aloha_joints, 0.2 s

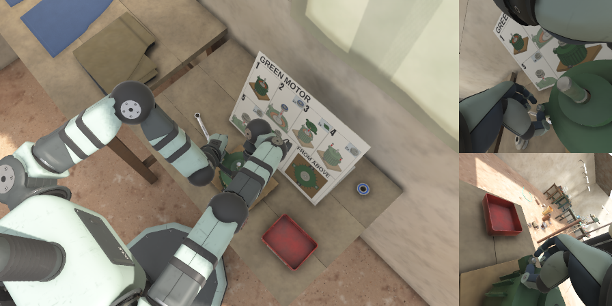R joints 88 -16 0 29 -60 -105 -135, 486 -76 120, -4 -3 -100, -81 -58 5, 10, tips 15 23 90, 14 56 91, 6 36 62, -8 34 56. L joints 108 -8 46 99 72 14 50, 488 75 121, 2 3 -100, -82 -56 -4, 11, tips 15 -23 90, 14 -56 92, 6 -37 62, -8 -34 56. Torso joints 768. Base. Camera 318 -271 1136, 17 30 -94, 75 -66 -8
[1.889, -0.134, 0.808, 1.735, 1.259, 0.252, 0.869, 0.13, 0.015, -0.023, 0.090, 0.014, -0.056, 0.092, 0.006, -0.037, 0.062, -0.008, -0.034, 0.056, 1.529, -0.284, -0.007, 0.498, -1.053, -1.825, -2.357, 0.13, 0.015, 0.023, 0.090, 0.014, 0.056, 0.091, 0.006, 0.036, 0.062, -0.008, 0.034, 0.056, 0.768, 0.000, 0.000, 0.000]

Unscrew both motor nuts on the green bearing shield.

[1.955, 0.005, 0.734, 1.913, 0.972, 0.494, 0.481, 0.13, 0.015, -0.023, 0.090, 0.015, -0.056, 0.092, 0.006, -0.037, 0.062, -0.008, -0.034, 0.056, 1.556, -0.208, 0.109, 0.558, -0.883, -1.758, -2.252, 0.13, 0.015, 0.023, 0.090, 0.014, 0.056, 0.091, 0.006, 0.036, 0.062, -0.008, 0.034, 0.056, 0.768, 0.000, 0.000, 0.000]
